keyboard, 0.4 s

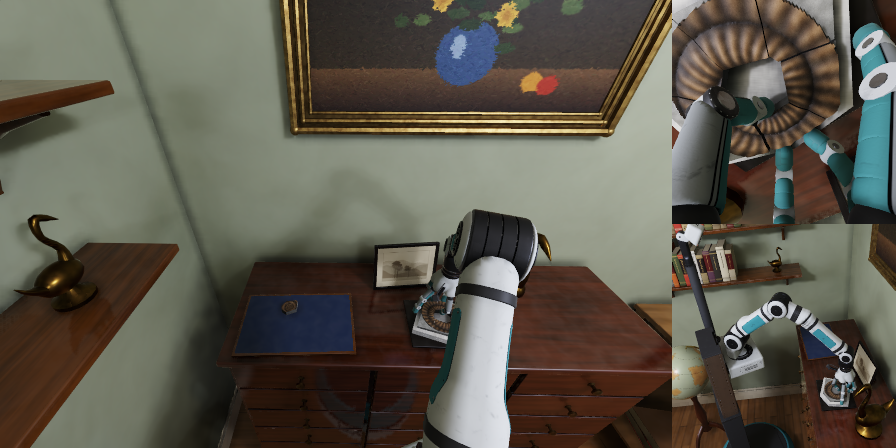R 360 769 633, 0 100 0, 7 0 100, 40, tips 0 -28 146, 89 -29 145, 17 22 146, -16 22 146, -99 -32 140. Base. Camera 813, 0 56 83, 100 0 0

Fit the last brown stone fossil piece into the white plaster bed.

> a3 r24 z7 thumb 0 -5 0 index 3 -1 -2 middle 3 4 0 ring -3 5 0 little -2 0 -2
